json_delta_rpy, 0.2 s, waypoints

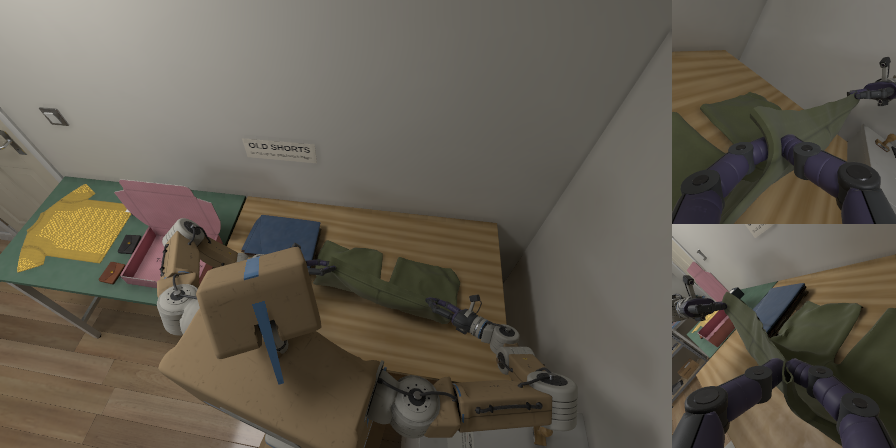R 408 -268 1036, 32 90 -28, 66 -43 -61, 0, tips 0 -6 147, 0 8 148. L 410 75 1032, 45 -87 -21, -68 -49 55, 0, tips 0 4 146, 0 -11 147. Base. Camera -160 -236 2144, 54 27 -80, 38 -92 -5

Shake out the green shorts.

{"right": {"position": {"x": -48.4, "y": -2.7, "z": -29.9}, "rotation": {"roll": -0.5, "pitch": 12.2, "yaw": 0.6}, "thumb": {"thumb_x": 0.0, "thumb_y": 33.1, "thumb_z": -22.8}, "index": {"index_x": 0.0, "index_y": -46.5, "index_z": -37.1}}, "left": {"position": {"x": -46.1, "y": -1.3, "z": -30.8}, "rotation": {"roll": -1.0, "pitch": 4.8, "yaw": -0.6}, "thumb": {"thumb_x": 0.0, "thumb_y": -31.4, "thumb_z": -21.9}, "index": {"index_x": 0.0, "index_y": 45.9, "index_z": -33.7}}, "base": {"forward": 0.2, "left": 0.0, "turn_left": -0.1}}
